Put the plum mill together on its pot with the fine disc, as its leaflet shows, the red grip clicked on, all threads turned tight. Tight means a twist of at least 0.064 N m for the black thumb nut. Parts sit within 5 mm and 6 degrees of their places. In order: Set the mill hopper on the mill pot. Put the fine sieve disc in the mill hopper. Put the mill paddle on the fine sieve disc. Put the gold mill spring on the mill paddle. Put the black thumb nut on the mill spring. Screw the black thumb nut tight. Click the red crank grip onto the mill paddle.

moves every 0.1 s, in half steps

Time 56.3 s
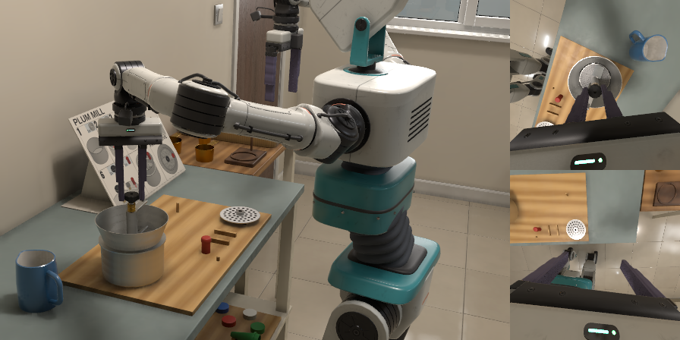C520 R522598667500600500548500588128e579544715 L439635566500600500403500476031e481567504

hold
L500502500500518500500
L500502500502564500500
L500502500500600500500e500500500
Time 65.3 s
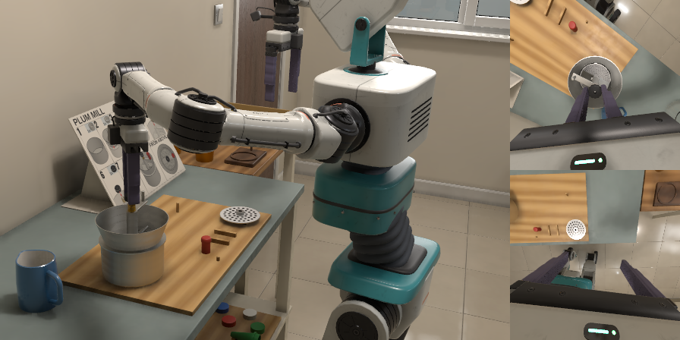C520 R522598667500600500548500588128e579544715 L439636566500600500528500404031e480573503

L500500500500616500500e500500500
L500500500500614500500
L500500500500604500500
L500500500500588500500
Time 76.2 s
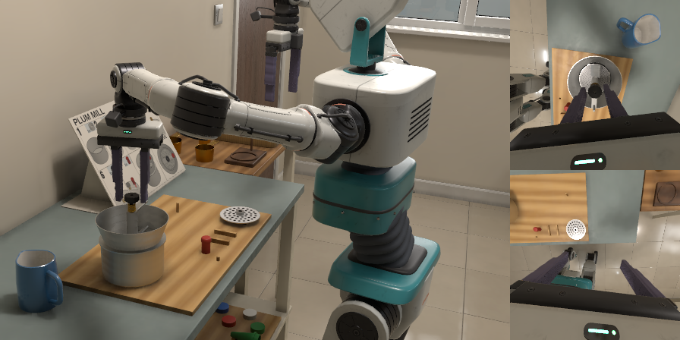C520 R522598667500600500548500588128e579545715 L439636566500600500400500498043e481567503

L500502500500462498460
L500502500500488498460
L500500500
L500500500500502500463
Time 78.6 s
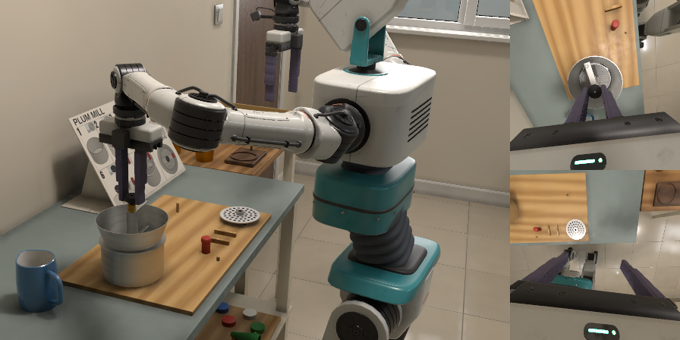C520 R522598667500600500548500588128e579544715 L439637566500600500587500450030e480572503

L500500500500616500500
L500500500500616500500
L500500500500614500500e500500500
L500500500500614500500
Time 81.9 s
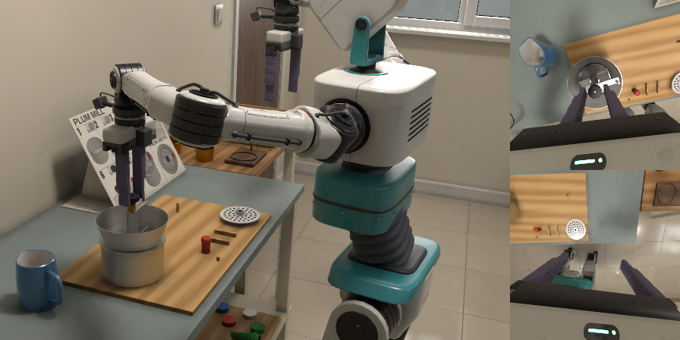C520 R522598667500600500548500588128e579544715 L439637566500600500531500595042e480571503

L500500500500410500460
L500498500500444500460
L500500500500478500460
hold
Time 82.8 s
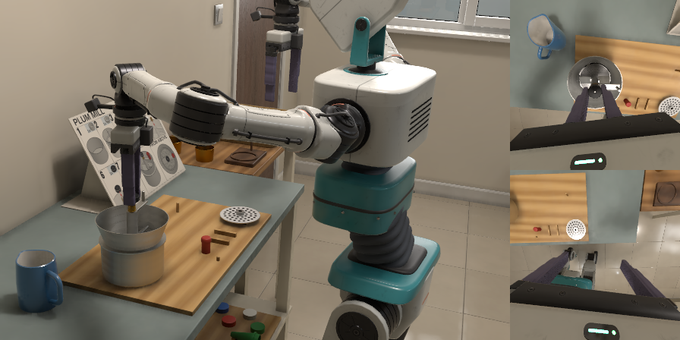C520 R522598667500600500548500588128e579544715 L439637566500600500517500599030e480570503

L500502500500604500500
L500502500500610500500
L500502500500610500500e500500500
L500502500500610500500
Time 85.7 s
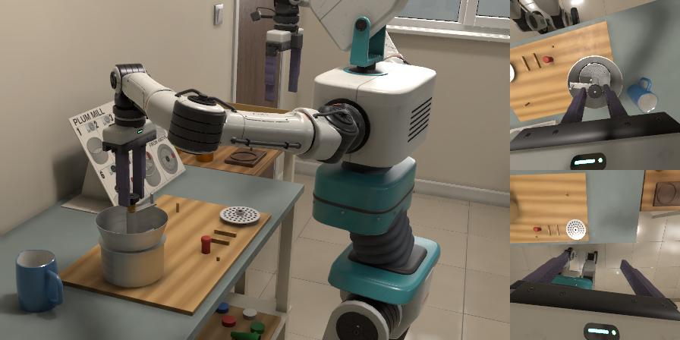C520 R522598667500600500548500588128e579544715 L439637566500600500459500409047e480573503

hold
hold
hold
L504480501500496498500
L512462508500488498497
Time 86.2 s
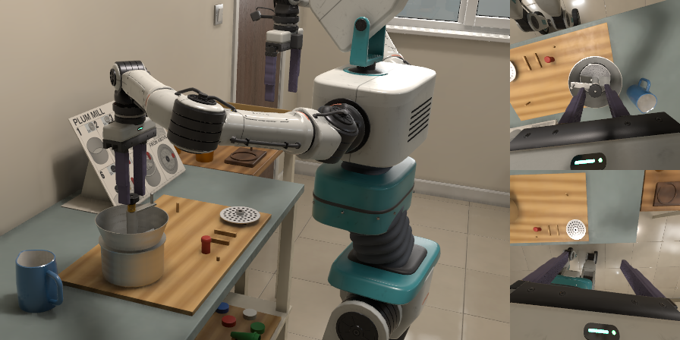C520 R522598667500600500548500588128e579544715 L440634567500600500461500408047e480573503

L535464527500468500500
L561478543500446500500
L574498553500430500500
L575516557500420500500e491482523
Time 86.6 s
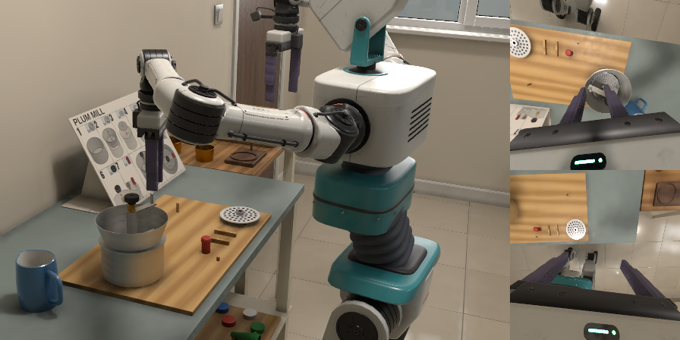C520 R522598667500600500548500588128e579544715 L453631576499600500503500400044e479570505

L570530554502414498500e489482525
L565536551502414498497e488484527
L562542545502414498500
L559548542502412500500
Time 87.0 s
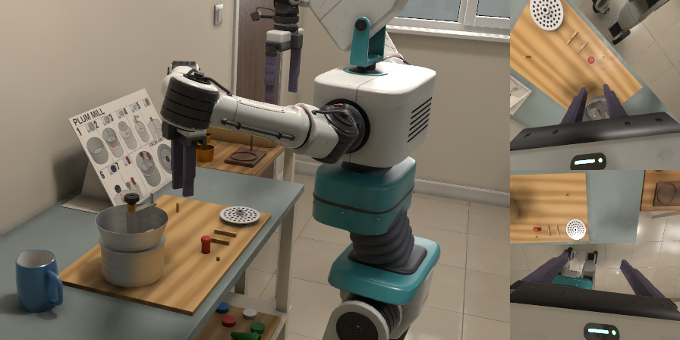C520 R522598667500600500548500588128e579544715 L466639587500600499563500422041e476566512

L554558541502412500500
L550568538502414500500
L540582532502418500500e480508546
L532590525502426500500
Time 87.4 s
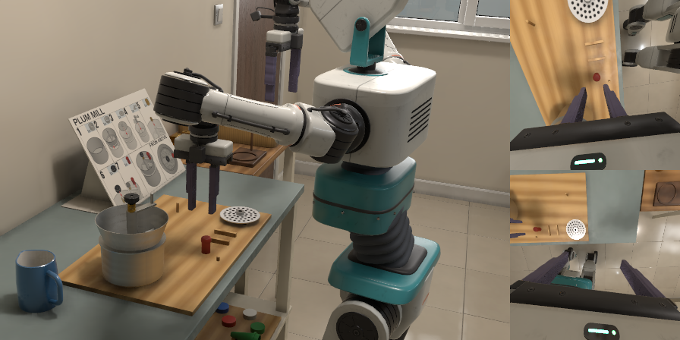C520 R522599667500600500548500588128e579545715 L476655595500600499596500474041e471567522

L520578514502446500500
L507558505502470500500
L500530500502488500500
L500510500
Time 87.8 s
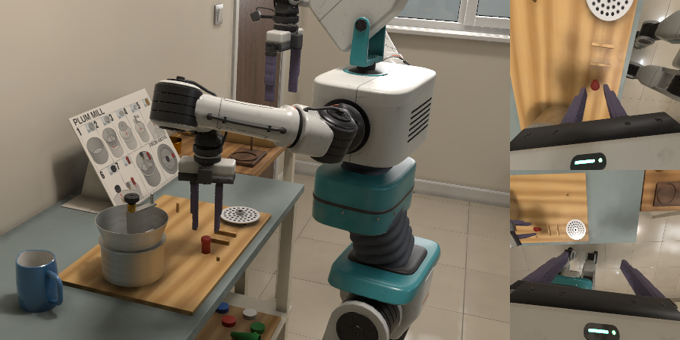C520 R522598667500600500548500588128e579545715 L478666596500600500600500494041e468572526

hold
hold
hold
L500522500
L500544502
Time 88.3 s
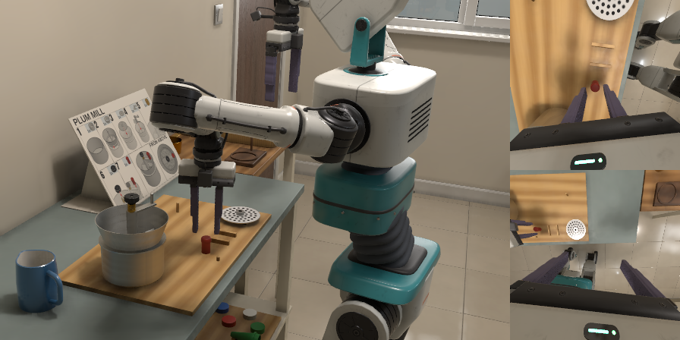C520 R522598667500600500548500588128e579545715 L478669596500600500600500493041e468573527

L500552502
L500544500e494514518
L500524500e496506511
L500506500
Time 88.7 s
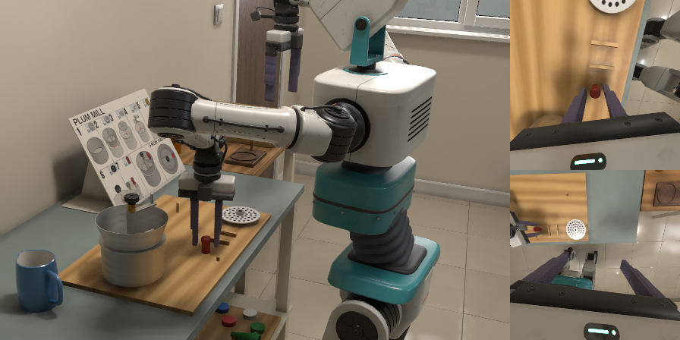C520 R522598667500600500548500588128e579544715 L478676596500600500600500493041e466576530

hold
hold
L500500500500500500460
hold
hold
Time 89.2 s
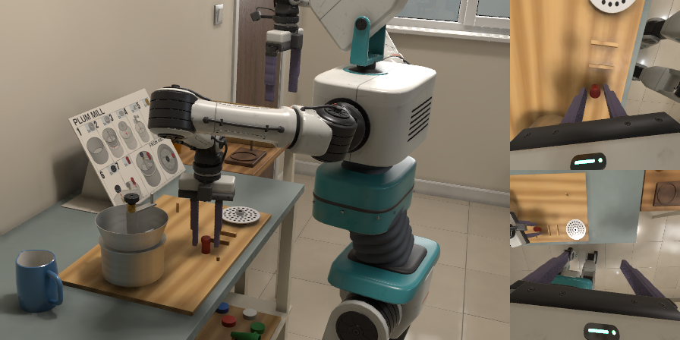C520 R522598667500600500548500588128e579544715 L478677596500600500600500493033e466576529

hold
hold
hold
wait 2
L500476500
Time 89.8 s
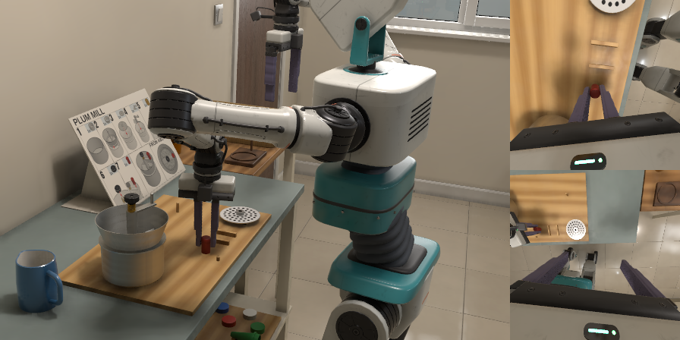C520 R522598667500600500548500588128e579544715 L478676596500600500600500493024e466576529

L498448500500496500500
L491424496500478500500
L483412489500456500500
L474414483500438500500e523464464
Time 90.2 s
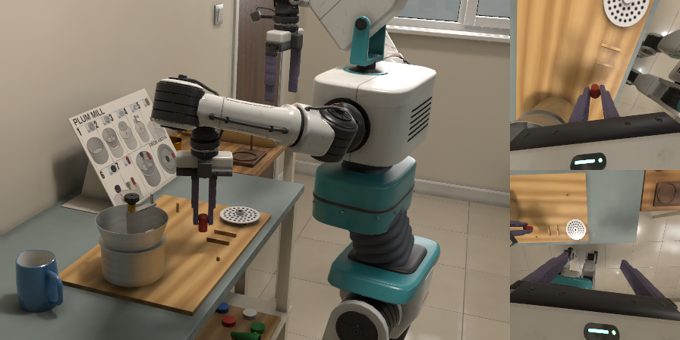C520 R522599667500600500548500588128e579544715 L475659595500600501599500516024e469570524

L466426479498426498500e522468468
L464436477498420498500e520474469
L462442478498420500500
L462446478498422500500
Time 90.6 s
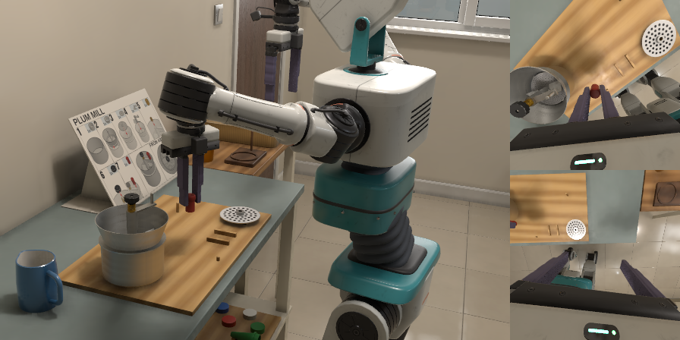C520 R522598667500600500548500588128e579544715 L468645590500600500573500569024e474565517

L464448477500422500500
L462450476500420500500
L459450474500420500500e517482484
L455450473498422500500
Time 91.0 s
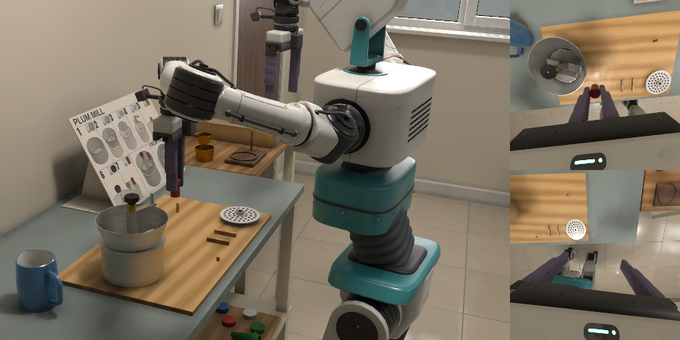C520 R522599667500600500548500588128e579545715 L459634584500600501521499598024e478562512

L451450472498426500500
L453460472498436500500
L457476473500450500500
L471504482500468500500
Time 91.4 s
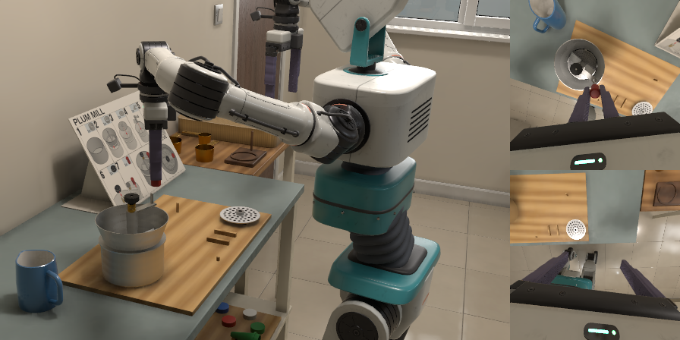C520 R522598667500600500548500588128e579545715 L449627578501600501477499597024e480561509

L486524493498482500500
L496520499498492502500
hold
L502500500
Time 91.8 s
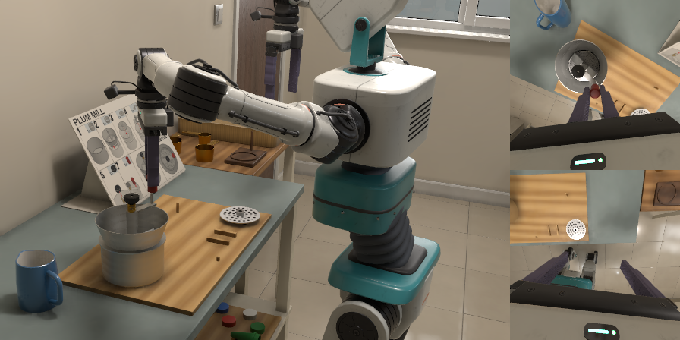C520 R522598667500600500548500588128e579545715 L449630578500600500472500596024e479562509

hold
hold
L500510500
L500520500500500498500
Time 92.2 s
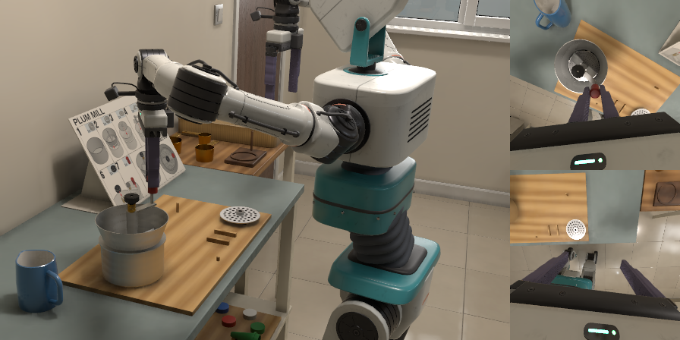C520 R522598667500600500548500588128e579545715 L449632578500600500472500596024e479562509

hold
L498508498
hold
L500508498
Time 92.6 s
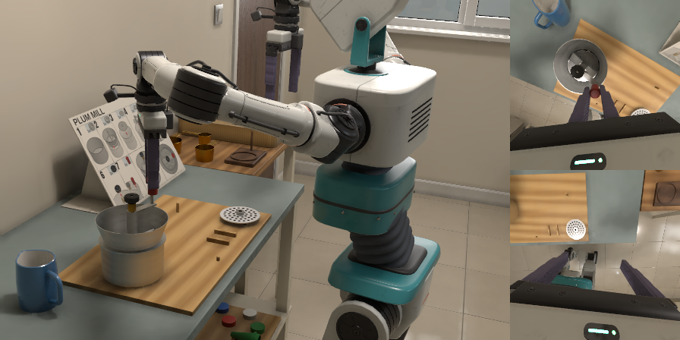C520 R522598667500600500548500588128e579545715 L449632578500600500472500596024e479562509

L500508498500500500500
hold
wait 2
L498506500
L500506500
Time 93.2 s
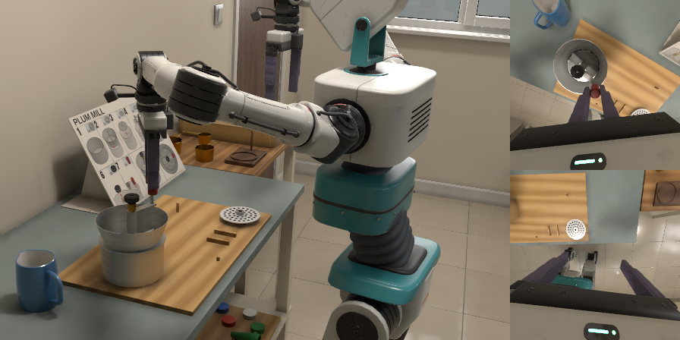C520 R522598667500600500548500588128e579545715 L449632578500600500472500596024e479562509

L502506498
L503506497
hold
L499504496
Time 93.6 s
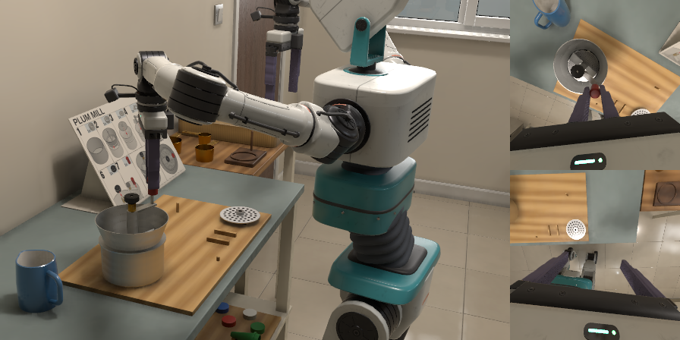C520 R522598667500600500548500588128e579545715 L449632578500600500472499596024e479562509

L497506497
L498506498
L496506499
L494506501
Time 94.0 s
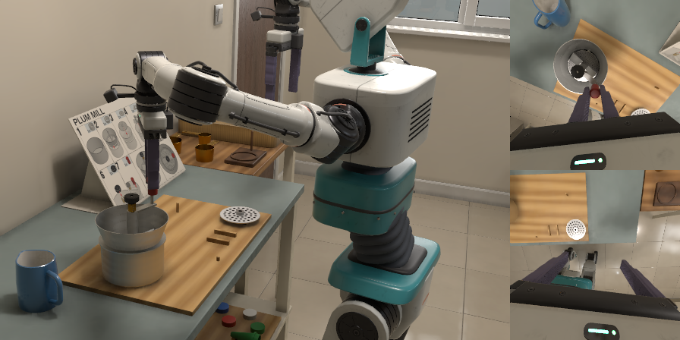C520 R522598667500600500548500588128e579545715 L448632578500600501472499596024e479563509

L496506501
L500506500
L502506502
hold
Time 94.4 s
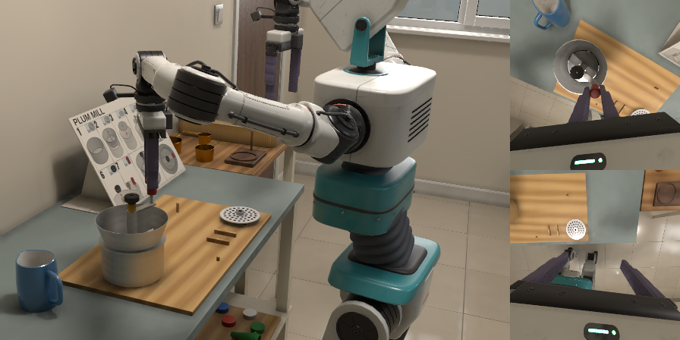C520 R522598667500600500548500588128e579545715 L448632578500600500472500596024e479562510

L504504501
L507504503
L507506503
L504506501
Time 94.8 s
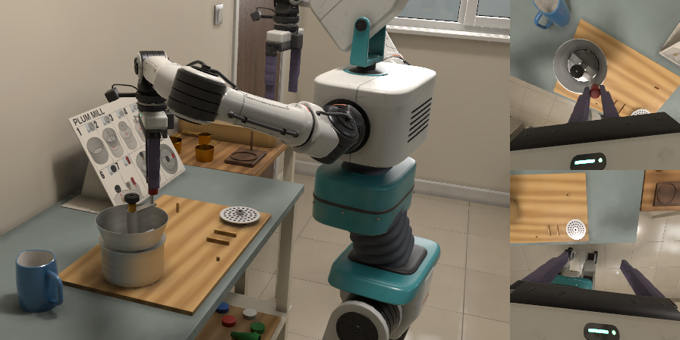C520 R522598667500600500548500588128e579545715 L449632579500600500472500596024e479562510

L504504499
L503504497
L503504495
L501506496
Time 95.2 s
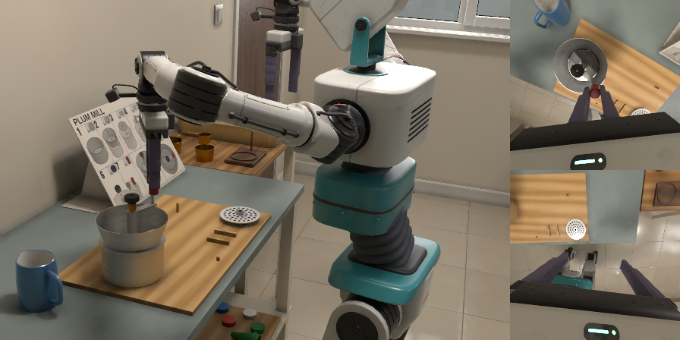C520 R522598667500600500548500588128e579545715 L449632578500600500472500596024e479563509

L497506497
L497506495
L494506493
hold
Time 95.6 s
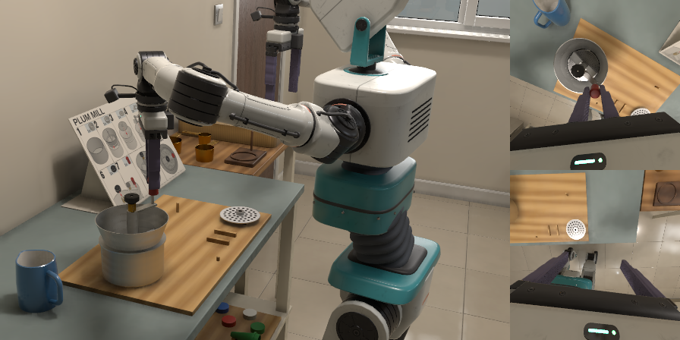C520 R522598667500600500548500588128e579545715 L449632578500600501472499596024e479563508

L493506495
L493506497
L496504499
L496504501
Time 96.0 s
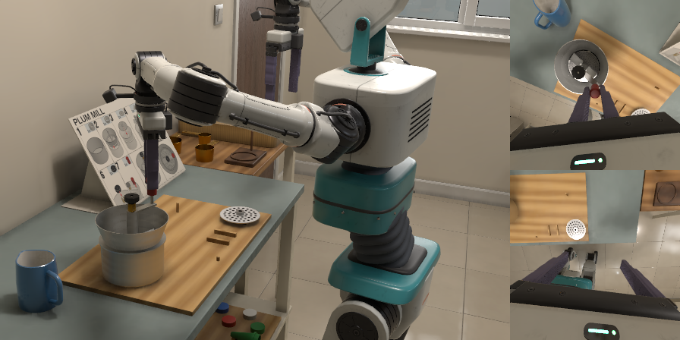C520 R522598667500600500548500588128e579545715 L448632578500600501472499596024e479563509

L496506501
L497506503
hold
L498504502
